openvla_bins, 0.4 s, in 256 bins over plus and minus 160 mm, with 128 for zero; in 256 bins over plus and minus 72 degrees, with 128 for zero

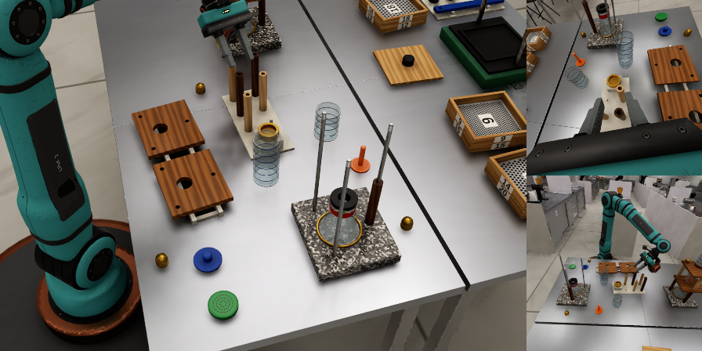R -53 -269 1339, 37 92 12, -86 39 -34, 38. Base. Camera 1008, 0 -67 -75

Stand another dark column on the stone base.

127 130 132 128 128 128 87 128 128 128
